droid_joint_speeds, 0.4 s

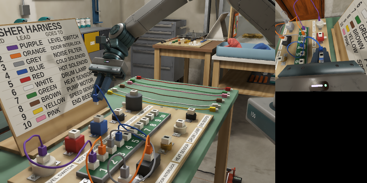R joints 7 43 -7 85 62 55 70, 716 14 135, 36 60 -71, 85 -52 0, 13. Torso joints 524. Base. Camera 672 871 417, -9 -95 -30, -100 9 0

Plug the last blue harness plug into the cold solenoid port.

[0.03, 0.05, 0.03, 0.01, 0.06, -0.03, -0.07, 1.00, 0.000, 0.000, 0.000, 0.000]
